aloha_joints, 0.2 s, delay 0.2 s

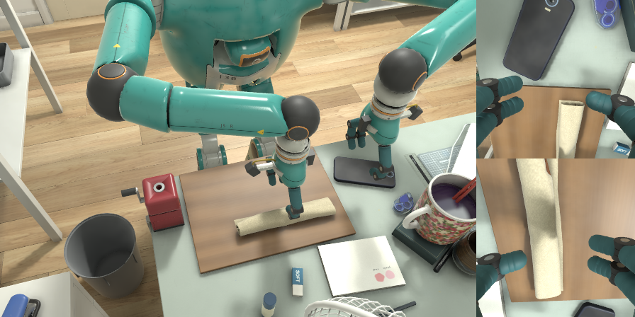R joints 121 43 -79 89 96 -87 -109, 531 -19 75, 0 0 -100, -100 -2 0, 57, tips 0 -36 135, 12 39 140, -12 39 139. L joints 127 69 -86 106 -76 85 65, 509 164 116, 0 0 -100, 100 1 0, 59, tips 0 37 137, 12 -39 141, -12 -39 141. Torso joints 328. Base. Camera 931 -219 767, -59 15 -79, 25 97 0
[2.224, 1.200, -1.509, 1.848, -1.332, 1.478, 1.127, 0.47, 0.000, 0.037, 0.137, 0.012, -0.039, 0.141, -0.012, -0.039, 0.141, 2.119, 0.750, -1.383, 1.555, 1.674, -1.522, -1.896, 0.45, 0.000, -0.036, 0.135, 0.012, 0.039, 0.140, -0.012, 0.039, 0.139, 0.328, 0.000, 0.000, 0.000]

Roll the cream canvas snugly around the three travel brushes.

[2.213, 1.196, -1.515, 1.847, -1.338, 1.468, 1.127, 0.98, 0.000, 0.071, 0.146, 0.012, -0.070, 0.148, -0.012, -0.070, 0.147, 2.159, 0.968, -1.316, 1.845, 1.770, -1.586, -1.801, 1.00, 0.000, -0.075, 0.146, 0.012, 0.069, 0.147, -0.012, 0.069, 0.147, 0.333, 0.000, 0.000, 0.000]
